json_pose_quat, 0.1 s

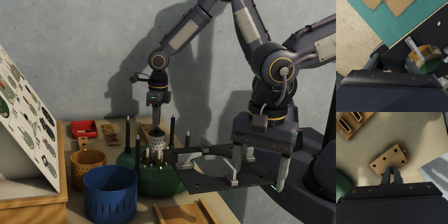R 396 -374 51, 0 0 -100, -49 -87 0, 9. L 358 252 181, -1 0 -100, 72 -69 0, 75. Base. Camera 720 825 546, -27 -90 -35, -96 27 5
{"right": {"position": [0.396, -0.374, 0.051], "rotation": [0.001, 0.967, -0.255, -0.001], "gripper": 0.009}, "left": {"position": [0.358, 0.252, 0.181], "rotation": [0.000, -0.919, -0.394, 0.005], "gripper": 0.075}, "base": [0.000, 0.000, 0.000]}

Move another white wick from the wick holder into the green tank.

{"right": {"rotation": [0.001, 0.967, -0.255, 0.000], "gripper": 0.000}, "left": {"position": [0.358, 0.252, 0.182], "rotation": [-0.005, -0.919, -0.394, 0.003], "gripper": 0.065}}
